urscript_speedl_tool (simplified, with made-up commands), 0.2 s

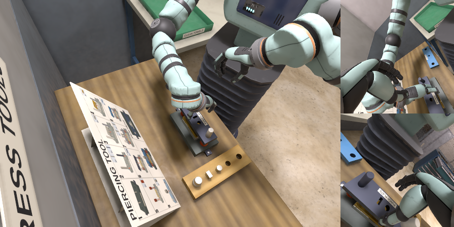R 155 606 388, 0 100 0, 87 1 48, 69, tips 13 -2 104, 20 80 106, 6 79 106. L 189 400 377, 0 100 -1, 74 0 -67, 23, tips 13 -22 104, 20 -57 105, 5 -57 105. Base. Camera 741, 7 85 53, 100 -9 0

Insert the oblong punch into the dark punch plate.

right: speedl(in_tool([0.130, 0.008, -0.143, 0.00, 0.00, 0.00]), a=5)
right: rq_move(46)
right: set_thumb([0.000, 0.005, -0.001])
right: set_index([0.000, -0.007, 0.001])
right: set_middle([0.000, -0.005, -0.003])
left: speedl(in_tool([0.000, 0.000, 0.000, 0.00, 0.00, 0.00]), a=5)
left: rq_move(192)
left: set_thumb([0.000, 0.006, 0.002])
left: set_index([0.000, 0.006, 0.001])
left: set_middle([0.001, 0.007, 0.001])
set_base([0.000, 0.000, 0.00])
